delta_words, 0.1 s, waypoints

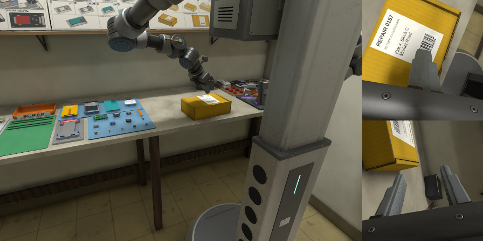R 320 337 1023, -81 15 56, -7 -99 16, 50. L 135 334 1029, 47 82 33, 58 0 -81, 0. Base. Camera 463, 0 44 90, 100 -1 0

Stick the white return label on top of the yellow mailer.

R right 0 tipaway 0 L right 24 down 30 away 3 cw 2 B500500500
